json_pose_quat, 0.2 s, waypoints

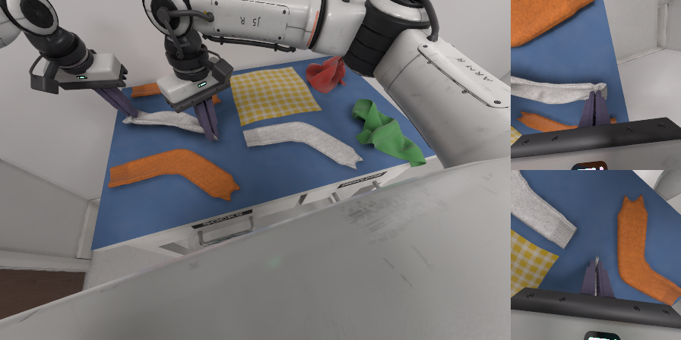R 482 -17 795, 0 0 -100, -41 91 0, 4. L 640 188 796, 25 -5 -97, 22 97 1, 2. Base. Head -19 58. Camera 135 -22 1138, 50 -17 -85, -32 -95 0
{"right": {"position": [0.482, -0.017, 0.795], "rotation": [0.002, -0.207, 0.978, 0.000], "gripper": 0.004}, "left": {"position": [0.640, 0.188, 0.796], "rotation": [0.130, 0.113, 0.985, -0.011], "gripper": 0.002}, "base": [0.000, 0.000, 0.000], "head": [-0.327, 1.014]}

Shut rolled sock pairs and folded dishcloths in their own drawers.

{"right": {"position": [0.484, -0.017, 0.824], "rotation": [0.002, -0.208, 0.978, 0.000], "gripper": 0.000}, "left": {"position": [0.638, 0.185, 0.824], "gripper": 0.000}}
